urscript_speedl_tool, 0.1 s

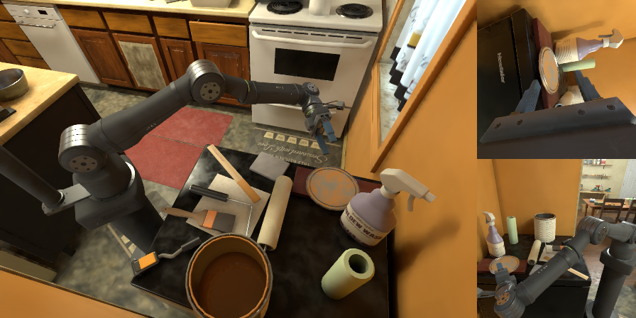R 260 630 542, 19 21 -96, 4 -98 -20, 70. Camera 704, -5 78 62, 100 7 0

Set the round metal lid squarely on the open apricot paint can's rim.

speedl(in_tool([-0.044, -0.044, 0.063, 0.00, 0.00, 0.00]), a=5)
rq_move(93)
